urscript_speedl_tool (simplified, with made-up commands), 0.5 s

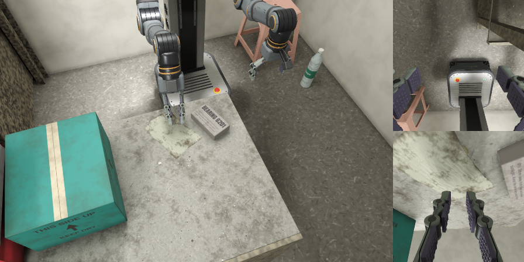R -61 747 535, 9 86 -51, 99 -2 15, 23. L 261 762 738, 0 100 0, -95 0 -32, 106. Camera 1590, 1 84 55, 100 -1 0

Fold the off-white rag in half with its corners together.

right: speedl(in_tool([-0.029, 0.030, 0.016, -0.35, -0.03, -0.59]), a=5)
right: rq_move(206)
left: speedl(in_tool([0.000, 0.000, 0.000, 0.00, 0.00, 0.00]), a=5)
left: rq_move(0)
